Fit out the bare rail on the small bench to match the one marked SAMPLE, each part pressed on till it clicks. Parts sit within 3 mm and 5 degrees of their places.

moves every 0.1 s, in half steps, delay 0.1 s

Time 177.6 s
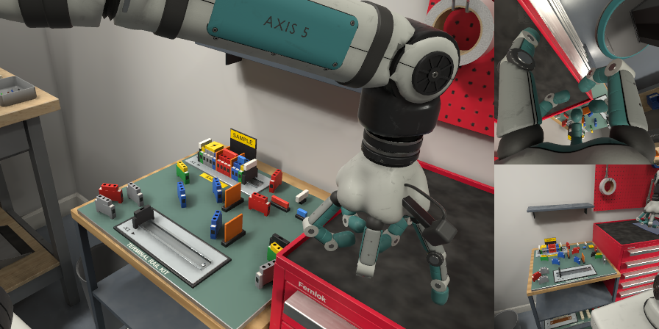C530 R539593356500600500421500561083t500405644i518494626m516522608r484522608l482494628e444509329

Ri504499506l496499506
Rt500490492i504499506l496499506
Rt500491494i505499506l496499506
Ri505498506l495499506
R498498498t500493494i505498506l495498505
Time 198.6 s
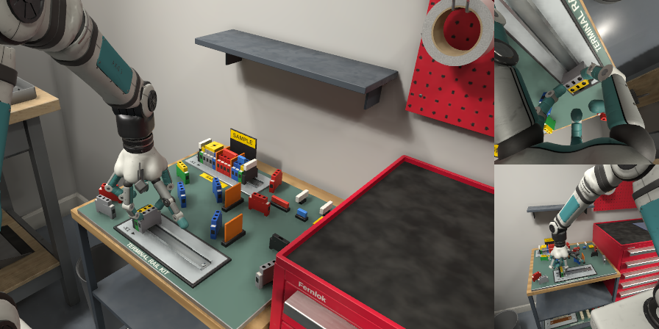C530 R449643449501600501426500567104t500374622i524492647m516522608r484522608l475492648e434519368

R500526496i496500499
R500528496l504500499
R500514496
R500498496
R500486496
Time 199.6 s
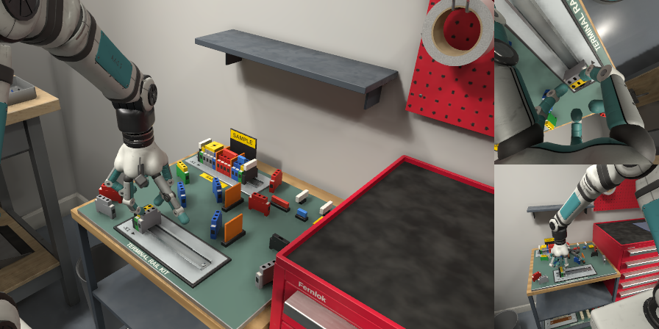C530 R450639449501600502426500567104t500374622i521492646m516522608r484522608l479492646e434518365

R500498498
hold
hold
hold
Ri504500500l496500500
hold
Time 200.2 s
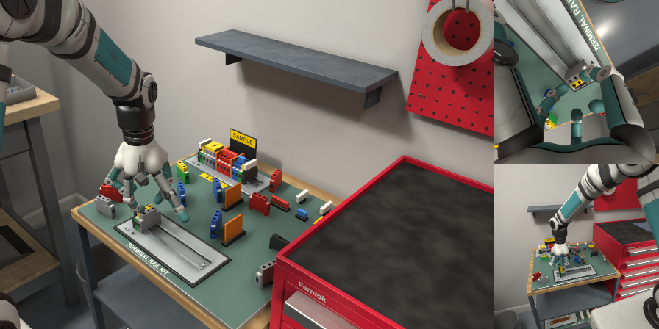C530 R450638448501600501426500567104t500374622i521492646m516522608r484522608l479492646e434517365

Ri504500500l496500499
Ri505499500l496499500
Ri505499500l495498500
Ri506498501l494498501
Ri506498501l494498501
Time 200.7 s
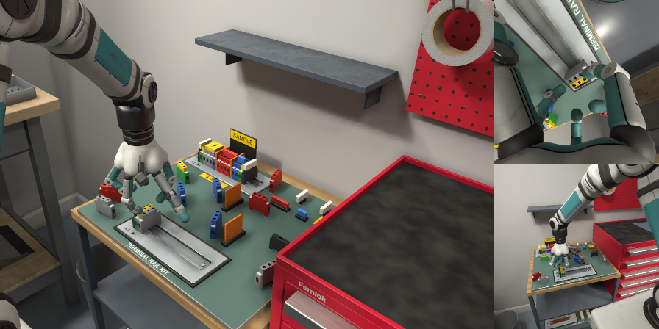C530 R450638448501600501426500567104t500374622i528491646m516522608r484522608l472491646e434517365

Ri506498501l494498501
hold
hold
R492488503500514500500t500502502
R479480509500530500500
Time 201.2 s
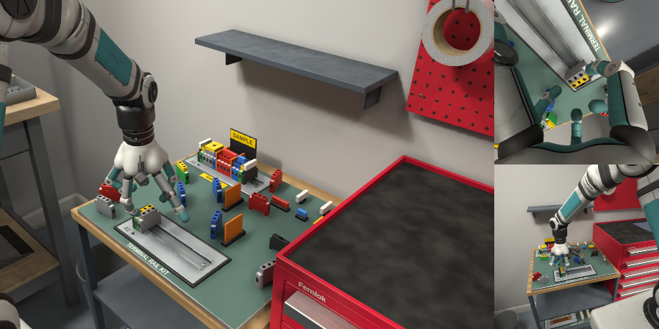C530 R450638448501600501427500568104t500374622i534489647m516522608r484522608l466489647e434517365

R465482518502552500500t500502502
R454492525502570502500
R448500529500580502500
R448502529500584502500
R446500528500584502500
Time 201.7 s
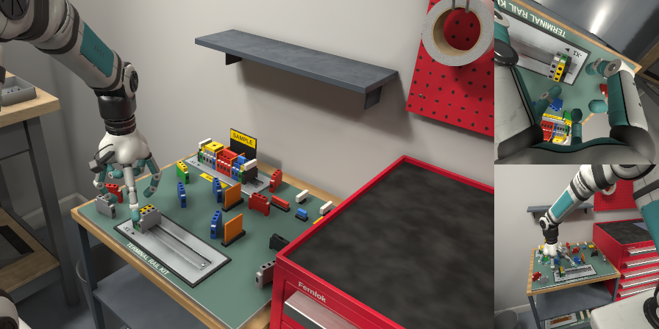C530 R439636455501600501476499597102t500377624i534489647m516522608r484522608l466489647e431518367

R446500528500584502500
R450502527500578502500
R458506523500570502500
R469512518500552502500
R477518511500536500500
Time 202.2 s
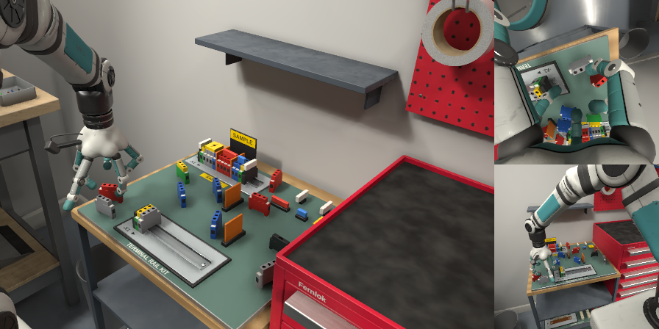C530 R426637462500600500544500590102t500377624i534489647m516522608r484522608l466489647e426522374

R488512503502518500500
R496502500502506500500
hold
hold
hold
R502508498t500497497
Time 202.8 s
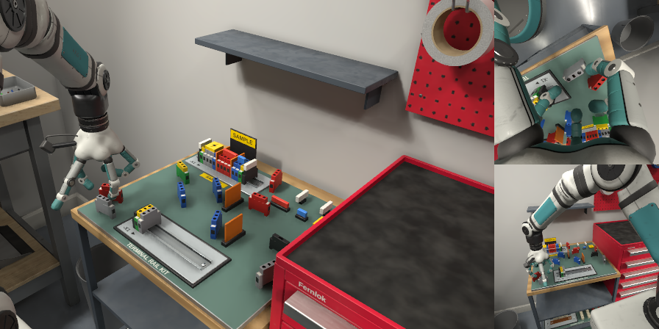C530 R424639464500600500554500584102t500377624i534489647m516522608r484522608l466489647e425524376

R502518498
R502522498
R502520498
Rt500501501
hold
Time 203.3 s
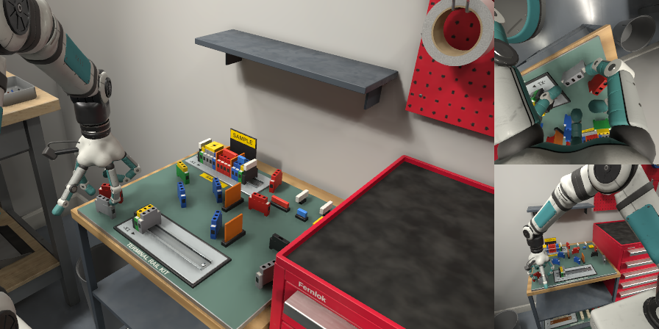C530 R424644464500600500554500584104t500374621i534489647m516522608r484522608l466489647e425526378

R500498496
Rt500499499
R500498498t500499499i496501501l504501501
hold
Rt500501501
Ri496502501l504502500
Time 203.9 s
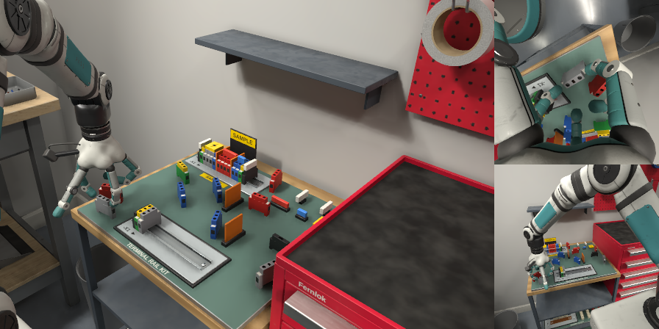C530 R424644464500600500554500584104t500374621i532490648m516522608r484522608l468489648e425526378

Ri495502500l505502500
Rt500499499i495502500l505502500
Rt500499499i494502499l506502499
Ri494502499l506502499
Rt500501501i493502498l507502498
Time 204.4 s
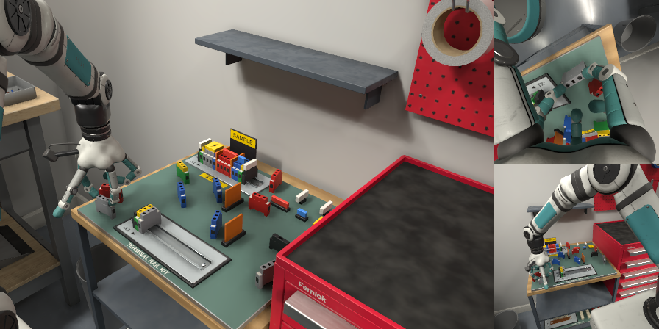C530 R424644464500600500554500584104t500374621i526492648m516522608r484522608l474492648e425526378

Ri492502497l507502498
Ri491501496l508501497
Rt500499499i490500496l509500496
Ri490499496l510499496
R500494496i490498496
R503476488500496500500
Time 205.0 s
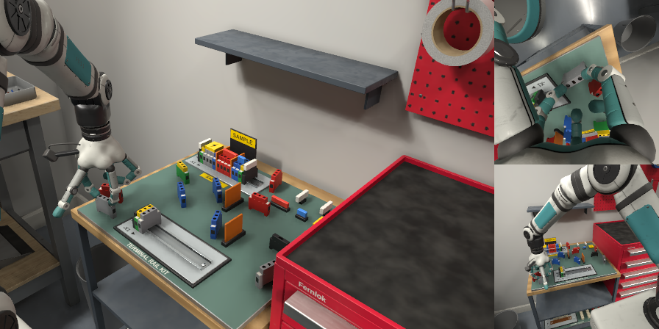C530 R424644464500600500554500584104t500374621i525492648m516522608r484522608l475492648e425525378

R506454476500490500500
R513434451500476500500
R521428429500462500500
R535436420500442500500
R549450421498424500500
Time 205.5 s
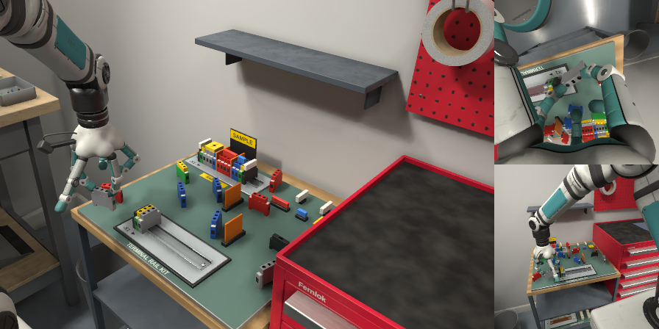C530 R429629450500600501528499596104t500374621i525490648m516522608r484522608l475492648e427515362

R560470436498414500500
R563486450498412500500
R566498466498412500500
R567506480500412500500
R562526508500424500500
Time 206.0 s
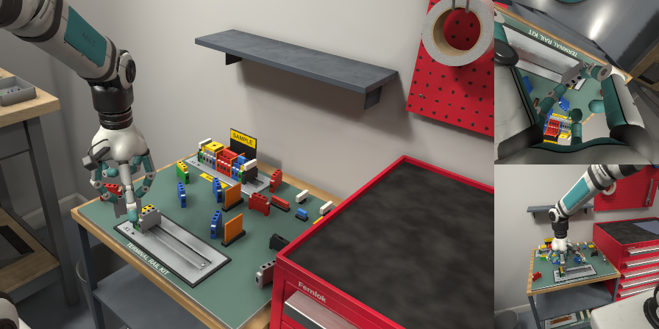C530 R444626439500600500458500591104t500374621i525490648m516522608r484522608l475492648e430512352

R552548534500438498500
R532556538500460498500
R513550523500480498500
R500530506
R498510500
